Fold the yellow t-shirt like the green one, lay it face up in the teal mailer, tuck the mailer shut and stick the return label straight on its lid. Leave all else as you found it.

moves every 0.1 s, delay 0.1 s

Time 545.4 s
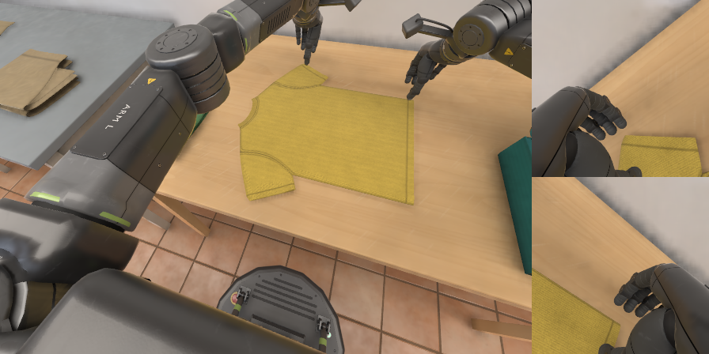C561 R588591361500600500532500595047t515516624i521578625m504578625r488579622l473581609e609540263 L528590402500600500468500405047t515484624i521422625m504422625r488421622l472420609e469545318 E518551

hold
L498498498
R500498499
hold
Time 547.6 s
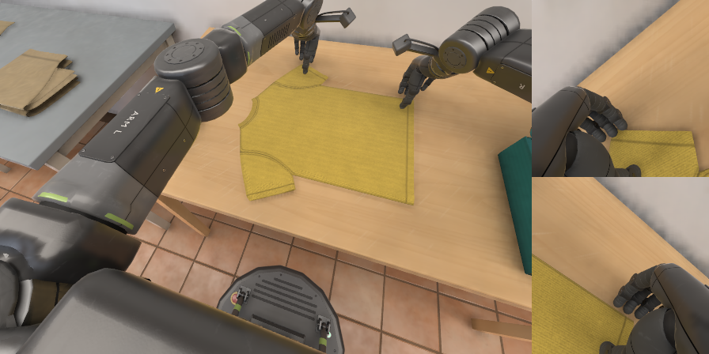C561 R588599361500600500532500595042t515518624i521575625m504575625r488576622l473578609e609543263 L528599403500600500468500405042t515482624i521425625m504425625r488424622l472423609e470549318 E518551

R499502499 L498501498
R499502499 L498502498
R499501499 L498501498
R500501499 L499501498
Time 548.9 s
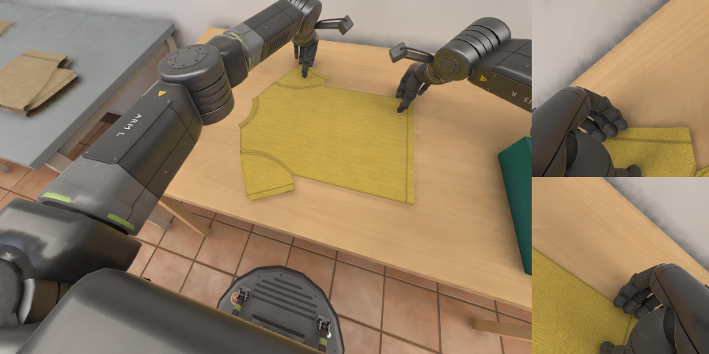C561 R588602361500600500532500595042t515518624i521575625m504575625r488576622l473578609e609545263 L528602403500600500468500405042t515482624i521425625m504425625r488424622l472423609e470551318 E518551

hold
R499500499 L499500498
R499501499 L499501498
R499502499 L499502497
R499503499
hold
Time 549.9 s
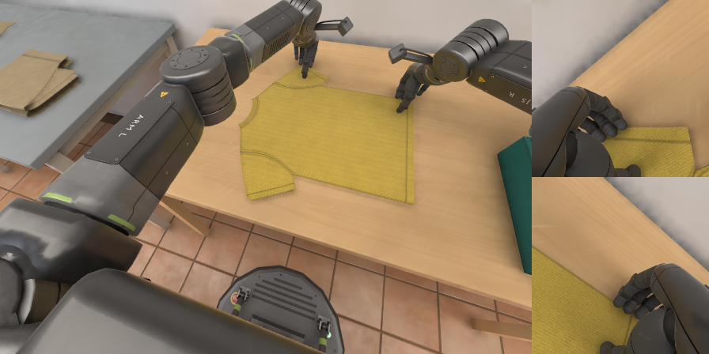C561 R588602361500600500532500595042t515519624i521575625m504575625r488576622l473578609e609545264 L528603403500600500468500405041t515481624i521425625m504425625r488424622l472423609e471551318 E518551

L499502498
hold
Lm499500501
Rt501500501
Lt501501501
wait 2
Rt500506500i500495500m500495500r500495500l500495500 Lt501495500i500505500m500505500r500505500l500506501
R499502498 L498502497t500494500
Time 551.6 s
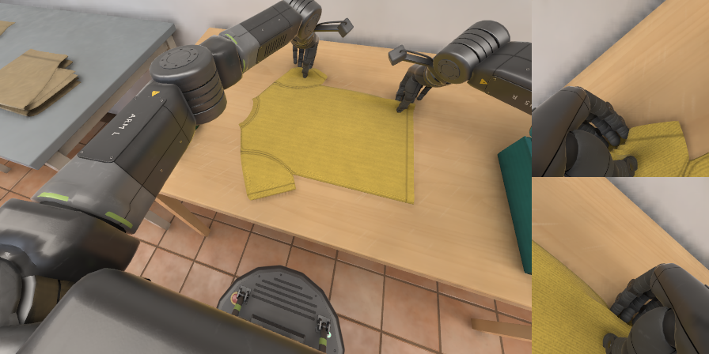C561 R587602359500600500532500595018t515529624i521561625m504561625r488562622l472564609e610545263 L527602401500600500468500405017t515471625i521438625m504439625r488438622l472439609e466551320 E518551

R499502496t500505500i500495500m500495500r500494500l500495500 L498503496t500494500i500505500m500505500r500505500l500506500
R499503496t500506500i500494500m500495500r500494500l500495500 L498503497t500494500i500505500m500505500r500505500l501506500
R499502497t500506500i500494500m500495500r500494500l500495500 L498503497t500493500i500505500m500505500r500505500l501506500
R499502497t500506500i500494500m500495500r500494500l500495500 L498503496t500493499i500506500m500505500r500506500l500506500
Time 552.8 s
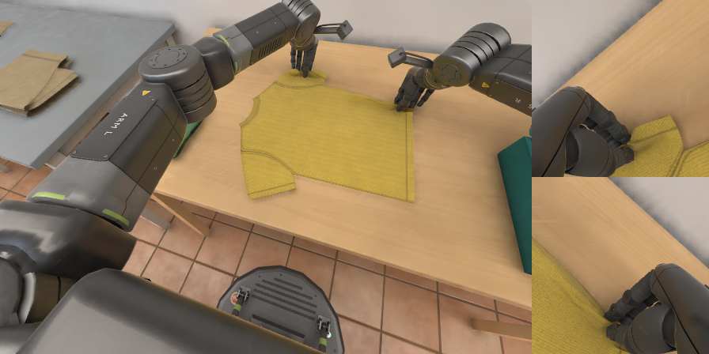C561 R586602358500600500531500595000t515539625i523550626m505550625r487547621l472549609e611545262 L527602399500600500468500405000t514461625i520448626m504449625r488453622l472451610e462552320 E518551

hold
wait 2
R501500498501500499500 L497499498501500500500
R501499498 L497494497
R501497498502501499500 L497489496502500499500
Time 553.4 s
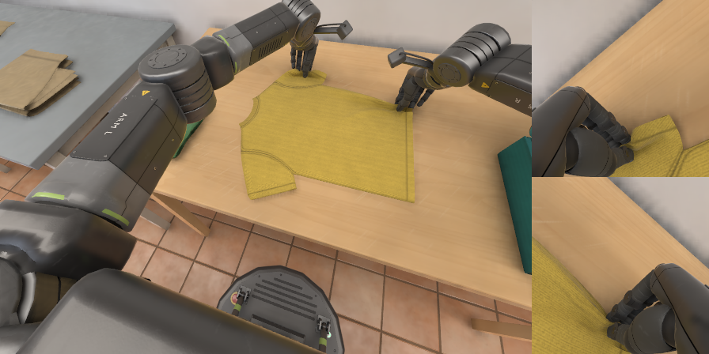C561 R586602357500600501531499595000t514540625i522551626m505550625r487547621l472549609e611544261 L527602399500600501468501405000t514461625i520448626m504450625r488453622l472451610e460551320 E518551

R500495498503501499500 L498486495503500499500
R500494497503500499500 L496484494503500499500
R499493497503500499500 L497483492502500499500
R499493497503500499500 L496483491503500499500
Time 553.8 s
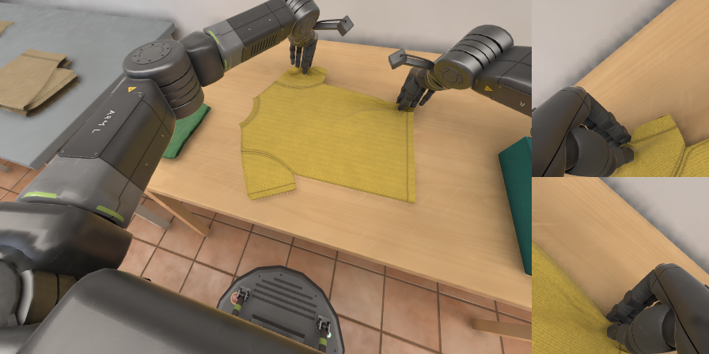C561 R587601357501600504532496595000t514540625i522551626m505550625r487547621l472549609e613544259 L526596397501600504468505405000t514461625i520448626m504450625r488453622l472451610e454549321 E518551

R499493497503500499500 L496484490503500499500
R499493496504500498500 L495483489503500499500
R498493496504500498500 L495482487503500498500
R498494495504500499500 L495482485504500498500
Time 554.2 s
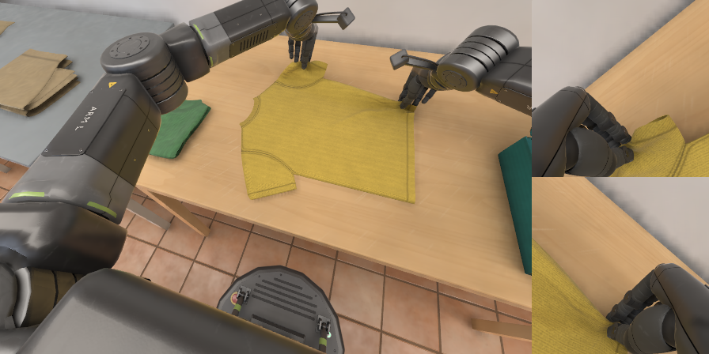C561 R586598356504599509532490594000t514540625i522551626m505550625r487547621l472549609e614543257 L524590393503600509469509406000t514461625i520448626m504450625r488453622l472451610e447547322 E518551

R498494495504500499500 L494484483504500499500e483492500
R498494495504500499500 L494485483504500499500e484492499
R498495495504500499500 L494486482503500499500e485494499
R498496494504500499500 L494488482503500499500
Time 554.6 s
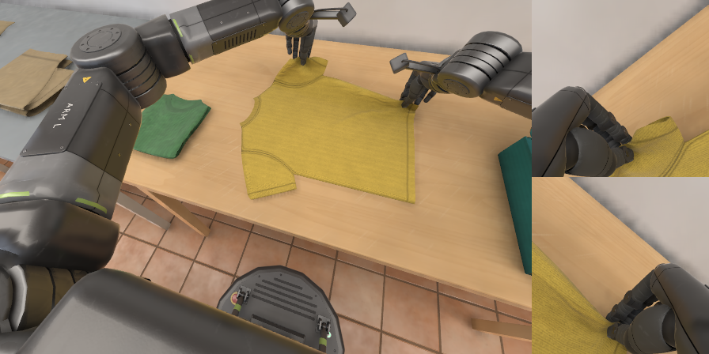C561 R586596355505599515532484594000t514540625i522551626m505550625r487547621l472549609e616543255 L522583387505599515469516406000t514461625i520447626m504450625r488453622l472451610e439544322 E518551

R498497494504500498500 L494491482504500499500
R498496494504500498500 L494491483504500499500
R498497494504500499500 L494492483504500498500
R498498494504500499500 L495493484504500498500t505466483
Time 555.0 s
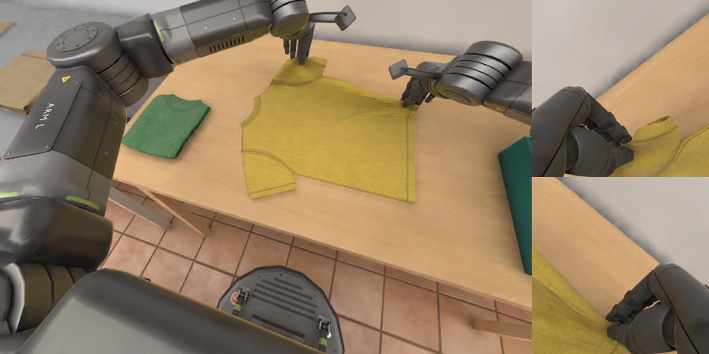C561 R585595353507598521531478592000t514540625i522551626m505550625r487547621l472549609e618543253 L520579380507598521469522407000t514461625i520447626m504450625r488453622l472451610e433543321 E518551

R498498495504500499500 L495495485503500499500
R498498495503500499500 L495496486502500500500
R499499496502500499500 L496497488502500499500
R499499497 L497497493
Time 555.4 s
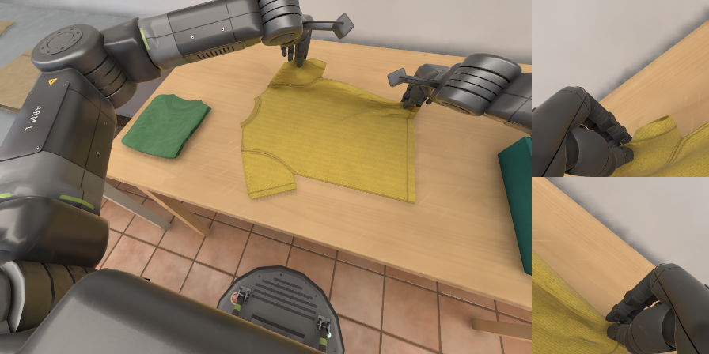C561 R585594351508596525531473591000t514540625i522551626m505550625r487547621l472549609e619544252 L518578375508597525470526408000t514461625i520447626m504449625r488453622l472451610e430543320 E518551

hold
L500499499i499521491
hold
hold
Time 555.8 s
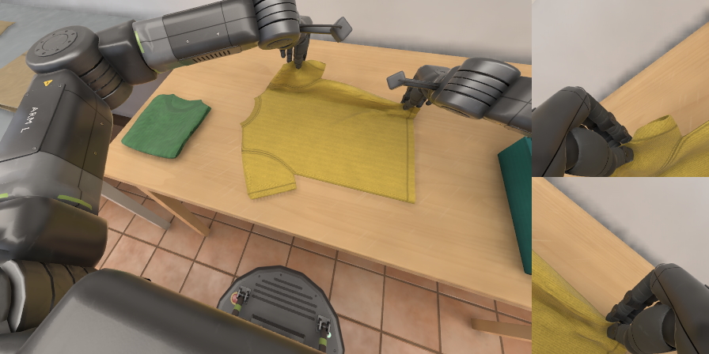C561 R585594351509596526531473591000t514540625i522551626m505550625r487547621l472549609e619544251 L518577374509596526470527409000t514461625i521448626m504450625r488453622l472451610e428543320 E518551

hold
hold
L500499499
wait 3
R499499498501500500500 L498499495502500500500
R498499496502500499500 L497500490503500499500e495499499
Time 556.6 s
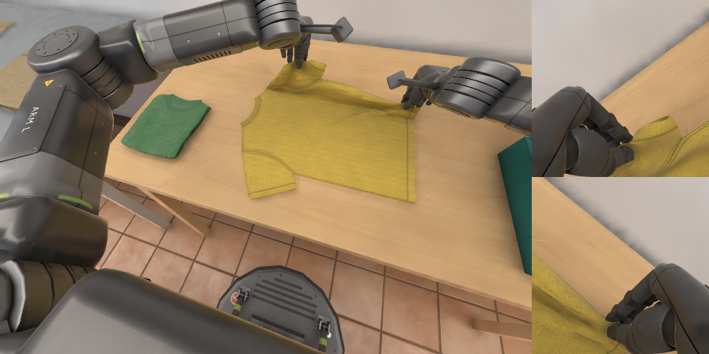C561 R585594351509596526531473591000t514540625i522551626m505550625r487547621l472549609e619544251 L518577373509596526470528409000t514461625i522448626m504450625r488453622l472451610e428544320 E518551

R498499494502500499500 L496501487504500499500
R497499494502500499500 L495501485504501499500
R498499494503500499500 L495502484505501499500
R497500494 L495503483505500499500
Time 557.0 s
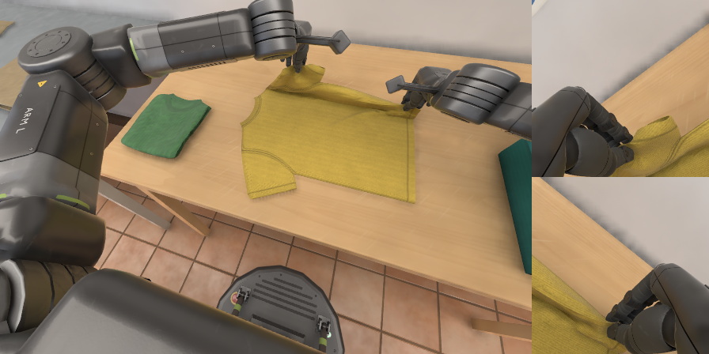C561 R584594349510595529530469590000t514539625i522551626m505550625r487547621l472549609e620545250 L516578368511594532470533411000t514460625i522448626m504450625r488453622l472451610e424544319 E518551

R497500493503500500500 L494505483505500498500
R497500493503500499500 L494505482505500498500
R498501493503500499500 L494507482505500499500
R497501494503499499500 L494509482505500499500
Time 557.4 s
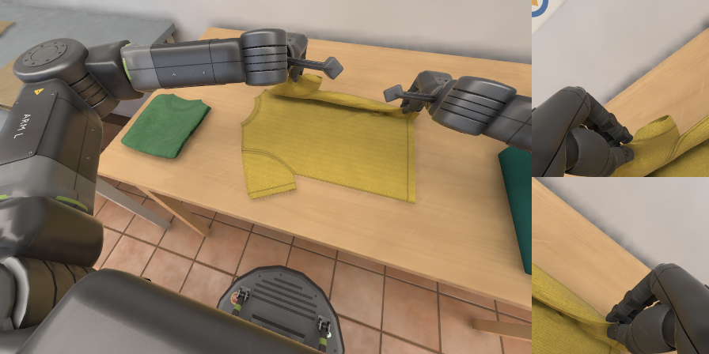C561 R583594347511594533530465589000t514539625i522551626m505550625r487547621l472549609e621547248 L514580361513591539471541413000t514460625i522448626m504450625r488453622l472451610e420547318 E518551

R498502494 L494511482505500498500e494507497
R498502494502500499500 L494512482505500498500
R498503494503501499500 L494514483505500498500
R498504494503500499500 L495515485505500499500
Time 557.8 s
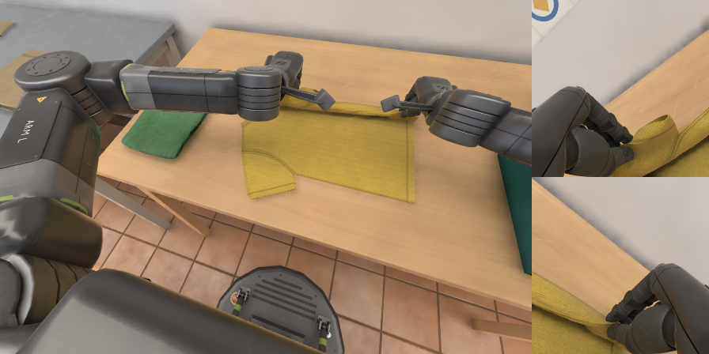C561 R582596345512592536529462588000t514539625i522551626m505550625r487547621l472549609e622549247 L512585355515588546472548417000t514460625i522448626m504450625r488453622l472451610e418552317 E518551

R498503495502500499500 L496515487505500499500
R499503495502500499500 L496514488504500499500
R498503496502500499500 L496513490504500499500
R499503496502500500500 L497513491503500499500
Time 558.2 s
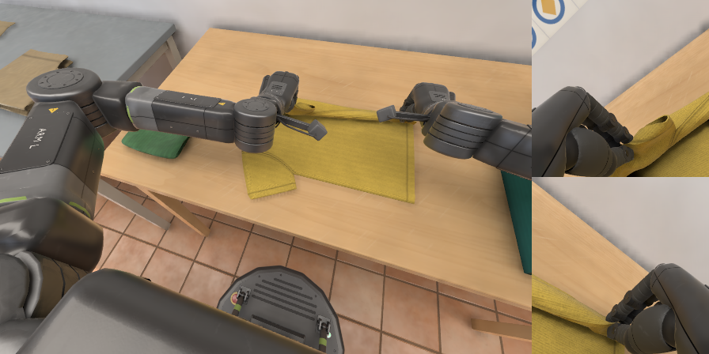C561 R582598343513591539529459586000t514539625i522551626m505550625r487547621l472549609e623550246 L510591350517584551473554420000t514460625i522448626m504450625r488453622l472451610e417557316 E518551

R499502496502500500500 L498512493503500499500
R499502496 L498511494503500499500e500507499
R499502497501500499500 L498509494503500499500e500505499
R499502498 L498507496
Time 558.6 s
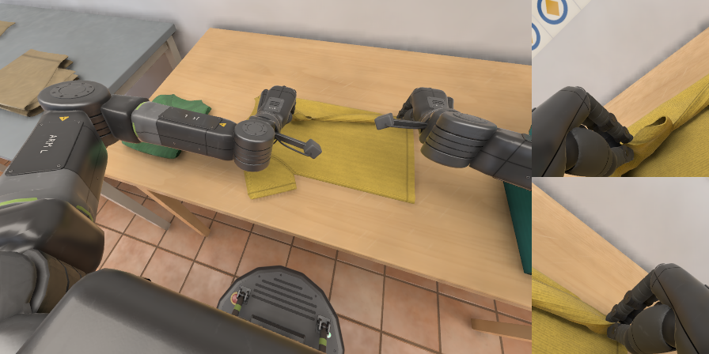C561 R581599342514590541528457586000t514539625i522551626m505550625r487547621l472549609e623551245 L510596348518582555474558423000t514460625i522448626m504450625r488453622l472451610e417561315 E518551

L499504497
hold
L500499499
hold
hold
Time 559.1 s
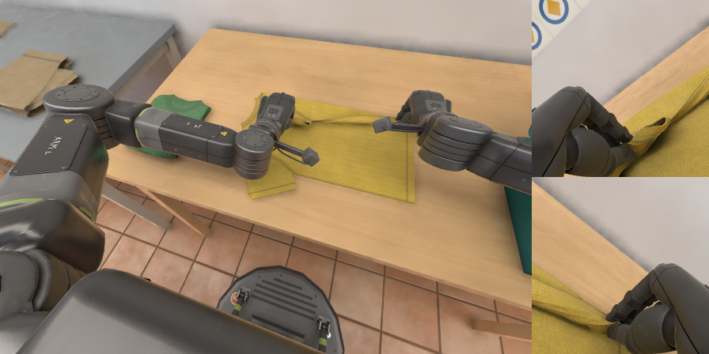C561 R581600342514590542528456585000t514539625i522550626m505550625r488547621l472549609e623552245 L509598347518581556474558423000t514460625i522448626m504449625r488453622l472451610e417562315 E518551

Rt505533484i497481491m500491496r500501500 Lt504467484i497520491m501508496r500499500l500499500
R500498499499500501500t503521491i499493497m499499498r499506501l499506501 L500499500499500500500t503479491i499508497m500501498r499494500l499495500
R500498499498500501500t502500498i499507500m499510500r499516501l499515501 L500499500498500500500t501501498i499494500m500489500r500488501l499485501
R500498500497500501500t501486499i499515500m500519501r499519500l500517500 L500499500497500500500t500515500i499485499m500488500r499477502l500481500
R500499499496500501500t501482500i499516499m500516500r501512500l501516499 L499499499495500502500t501519501i499485499m500487500r500485500
R500498498495500502500i499513499r501508500l501508499 L499498498493500503500t500515501i499488499m500490500r500491499l501494499
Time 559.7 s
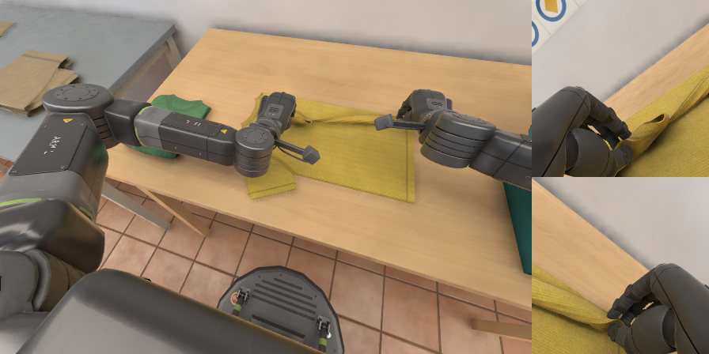C561 R581600342513591538529460587015t515533624i521561626m504564626r486564622l471565610e623551245 L510599347518583553474556421014t515467624i521438626m504438625r487435624l471435610e417561315 E518551

R499498496493500502500t500495501i500505500m500502500l501505499 L498498496491500503500t500505500i500496500m500494500r501498498l501496499
R498498494493500502500 L498498494491500503500
R497498493493500502500t500501500l500501500 L498498493491500503500t500499500i500501500
R497498493493500503500i500499500e500491501 L498499492491500503500
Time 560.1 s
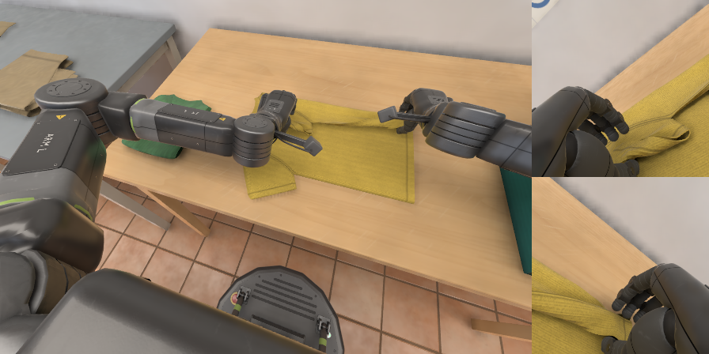C561 R581600340510595530530469590030t515524625i521570626m504569625r487569622l473572609e623548246 L509599345514590542472544415030t515476625i521431626m504431625r488431621l473429609e417558316 E518551

R497498492494500502500e500491501 L497499492491500502500
R496499490494500502500 L496499491492500503500e500491501
R496499489494500502500 L496498490492500503500
R496498488494500502500 L497498489492500503500
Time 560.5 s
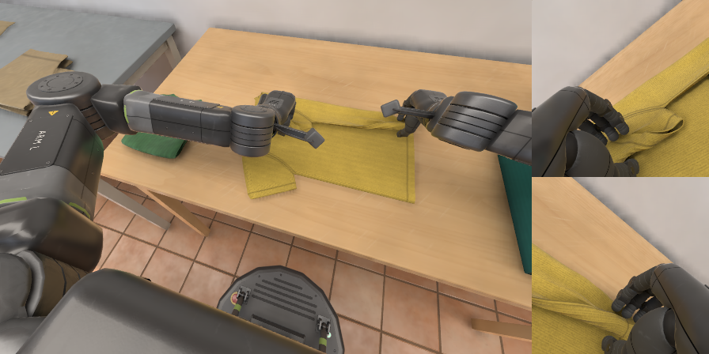C561 R580600336507598521531478593029t515525624i521569626m504569625r487569622l472572609e623545245 L507599341510595531470532410029t515475625i521431625m504431625r488431621l473429609e416555316 E518551

R496499487494500502500 L496499488492500502500
R496499488495500502500 L496499488492500502500
R496499487495500502500 L496499488492500503500
R495499487494500502500 L496498488492500503500
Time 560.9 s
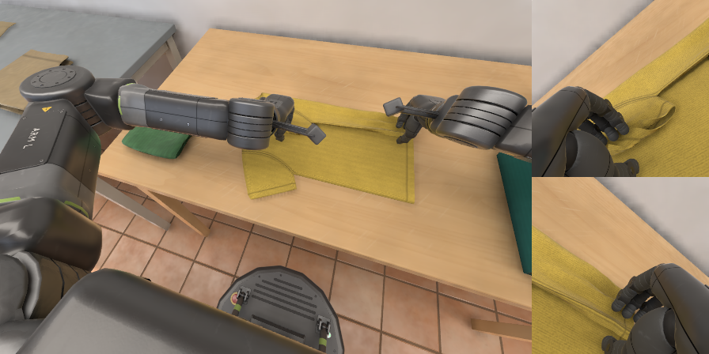C560 R578600331504599513531486594029t515525624i521569626m504569625r487569622l472572609e624544244 L506599336507598519469520407029t515475625i521431625m504431625r488431621l473429609e416554316 E518551

R495496486494500501500 L496497488492500503500
R495494486495500501500 L496495488493500502500
R495490486496500501500 L496492488493500502500
R496488487496500502500 L496490489493500502500
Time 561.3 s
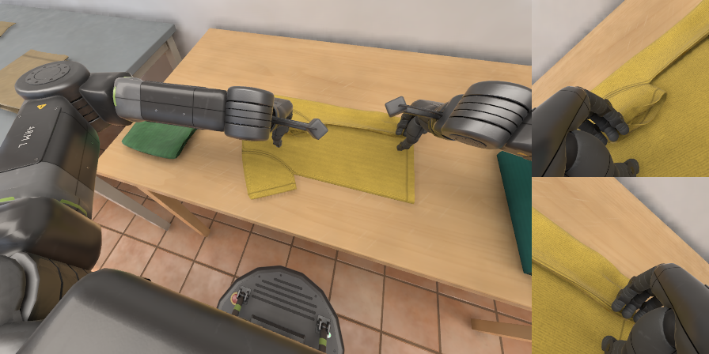C560 R576598325502600505532494595029t515525624i521569626m504569625r487569622l472572609e624542243 L504598331503600508468509406029t515475625i521431625m504431625r488431621l473429609e416552316 E518551

R495486487496500501500 L497488490494500502500
R496485487497500501500 L498486492496500502500
R496482487 L498484493e501488502
R496481487 L498482494e500487501
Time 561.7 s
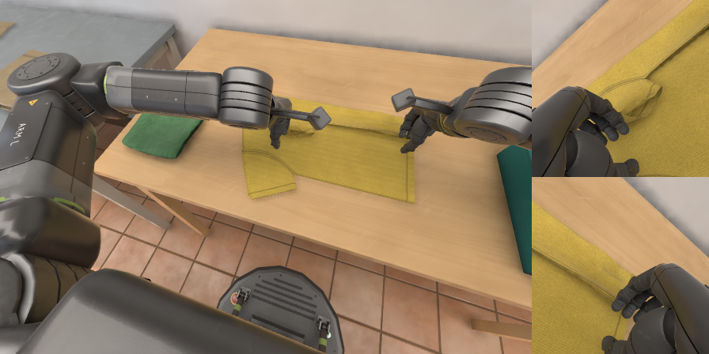C560 R574593320500600501532499595029t515525624i521569626m504569625r487569622l472572609e625539241 L503593327500600501468501405029t515475625i521431625m504431625r488431621l473429609e417548317 E518551

R496479488 L498479495
R496479490 L498478496
R497486493 L499485497
hold
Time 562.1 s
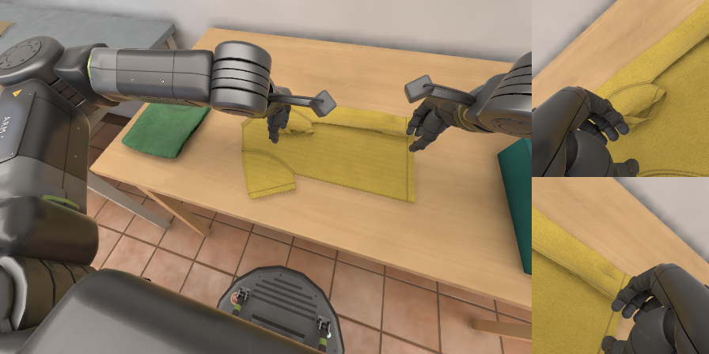C561 R573585315500600501532499595029t515525624i521569626m504569625r487569622l472572609e626535239 L502585326500600501468501405029t515475625i521431625m504431625r488431621l473429609e417543317 E518551

hold
hold
hold
R500499499 L499500499
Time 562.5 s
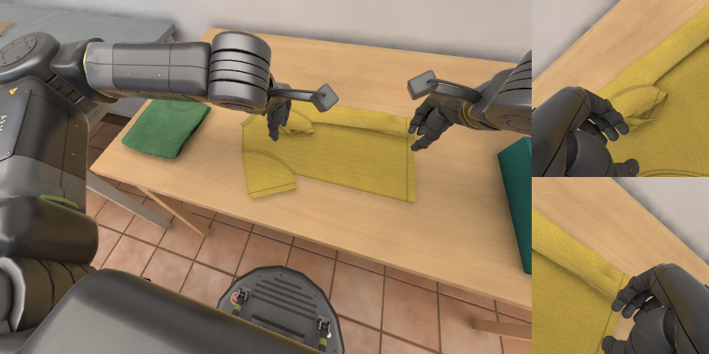C561 R573584315500600501532500595029t515525624i521569626m504569625r487569622l472572609e626535239 L502584325500600501468501405029t515475625i521431625m504431625r488431621l473429609e417543317 E518551

R500500499e499495500 Le498497498
Re498492499 Le498494496
Re497490499 L500500500e498492495
Re497490499 Le498492494
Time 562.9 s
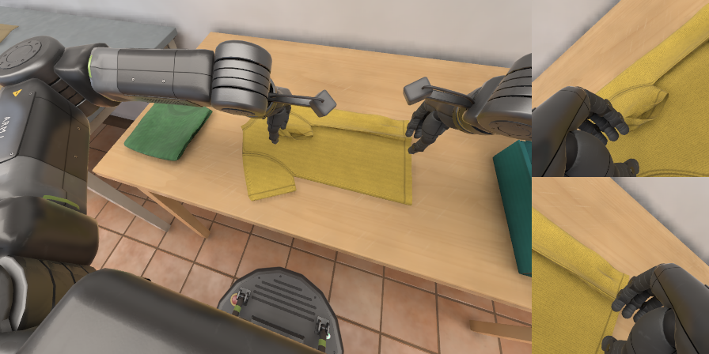C560 R573588317500600501532499595029t515525624i521569626m504569625r487569622l472572609e626536241 L503588328500600501468501405029t515475625i521431625m504431625r488431621l473429609e417545318 E518551

Re496489499 L499501499499500500500e498491493
Re496488499 Le498489493
Re496488499 Le498489493
Re496488499 Le499488493
